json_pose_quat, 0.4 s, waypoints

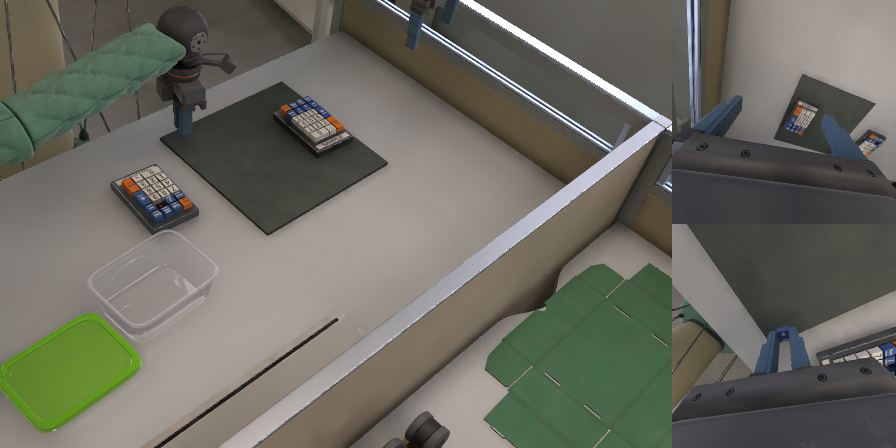R 516 -57 54, 0 0 -100, 93 -38 0, 16. L 821 260 285, 0 0 -100, 0 -100 0, 110. Camera 1390 -926 1088, -35 60 -72, 78 61 13
{"right": {"position": [0.516, -0.057, 0.054], "rotation": [0.001, 0.829, 0.559, 0.001], "gripper": 0.016}, "left": {"position": [0.821, 0.260, 0.285], "rotation": [0.000, 1.000, 0.000, -0.001], "gripper": 0.110}}

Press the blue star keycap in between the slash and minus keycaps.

{"right": {"position": [0.576, -0.146, 0.063], "rotation": [0.000, 0.976, 0.216, -0.001], "gripper": 0.013}, "left": {"position": [0.820, 0.259, 0.286], "rotation": [-0.001, 1.000, 0.001, -0.001]}}
